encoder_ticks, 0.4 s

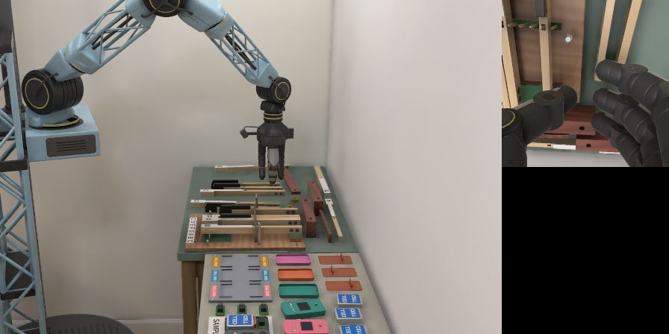R joints 45 49 40 104 -44 45 -55, 697 -183 142, 0 0 -100, 28 96 0, 15, tips 0 -20 176, 30 18 178, 0 18 178, -30 18 178. Torso joints 582. Camera 5 -2009 833, 30 90 -32, 95 -32 0
2563,2604,2508,3226,1545,2559,1424,15,0,-20,176,30,18,178,0,18,178,-30,18,178,582

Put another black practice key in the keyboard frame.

2429,2600,2486,3223,1533,2573,1550,15,0,-20,176,30,18,177,0,17,177,-30,18,178,582
